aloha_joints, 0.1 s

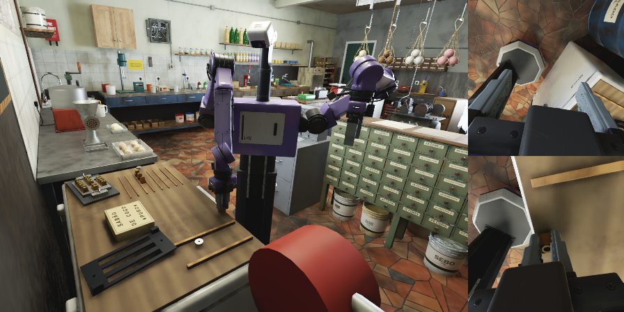R joints 149 -14 13 121 19 -30 -24, 411 -138 48, 0 0 -100, 65 -76 0, 17. L joints 170 56 36 112 -10 -118 138, 401 290 338, 0 0 -100, 87 -50 1, 94. Torso joints 754. Base. Camera 1220 -46 562, -93 -6 -36, -8 100 3
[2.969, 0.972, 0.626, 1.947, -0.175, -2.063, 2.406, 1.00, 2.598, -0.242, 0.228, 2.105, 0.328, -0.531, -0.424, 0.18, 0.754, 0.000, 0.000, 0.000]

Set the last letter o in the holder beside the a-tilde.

[2.972, 0.970, 0.626, 1.947, -0.171, -2.065, 2.408, 1.00, 2.753, -0.174, 0.222, 2.156, 0.310, -0.664, -0.310, 0.00, 0.753, 0.000, 0.000, 0.000]
